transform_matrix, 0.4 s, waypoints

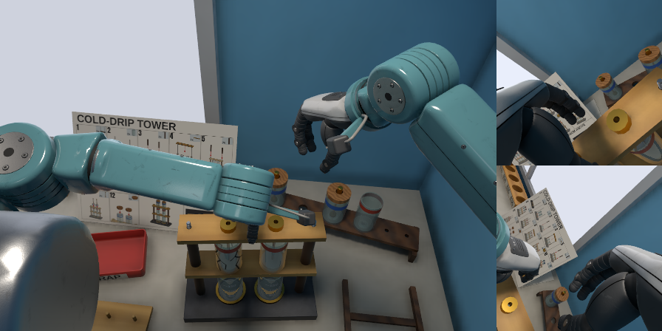R 450 -276 461, 0 0 -100, 82 58 0, 31, tips 15 24 124, 24 70 125, 7 70 126. L 424 -181 317, 0 0 -100, -99 -14 0, 69, tips 15 -5 125, 24 -89 126, 6 -89 125. Base. Camera 15 -220 894, 68 8 -73, 12 -99 1
right matrix: -0.577 0.817 0.003 0.450 0.817 0.577 0.001 -0.276 -0.001 0.003 -1.000 0.461; gripper: 0.031; thumb: 0.015 0.024 0.124; index: 0.024 0.070 0.125; middle: 0.007 0.070 0.126
left matrix: 0.140 -0.990 0.000 0.424 -0.990 -0.140 0.001 -0.181 -0.001 0.000 -1.000 0.317; gripper: 0.069; thumb: 0.015 -0.005 0.125; index: 0.024 -0.089 0.126; middle: 0.006 -0.089 0.125
base: 0.000 0.000 0.000

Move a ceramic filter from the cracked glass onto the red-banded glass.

right matrix: -0.577 0.817 0.004 0.450 0.817 0.577 0.001 -0.276 -0.001 0.004 -1.000 0.461; gripper: 0.030; index: 0.024 0.069 0.125
left matrix: 0.140 -0.990 0.000 0.425 -0.990 -0.140 0.001 -0.180 -0.001 0.000 -1.000 0.288; gripper: 0.062; thumb: 0.015 -0.009 0.125; index: 0.024 -0.086 0.126; middle: 0.007 -0.084 0.125
